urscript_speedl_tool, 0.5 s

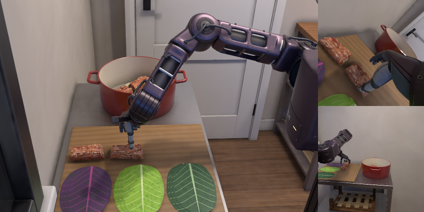R -83 682 869, -8 100 -2, -33 -1 95, 70, tips 13 -2 105, 20 81 106, 6 80 105, -8 34 55, -18 33 50. Base. Camera 763, 1 55 84, 100 -2 0

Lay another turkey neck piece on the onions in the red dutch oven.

speedl(in_tool([-0.001, -0.001, 0.019, 0.00, 0.00, 0.09]), a=5)
rq_move(33)
set_thumb([0.000, 0.000, 0.000])
set_index([0.000, 0.000, 0.000])
set_middle([0.000, 0.000, 0.000])
set_ring([0.000, 0.000, 0.000])
set_little([0.000, 0.000, 0.000])
set_base([0.000, 0.000, 0.000])
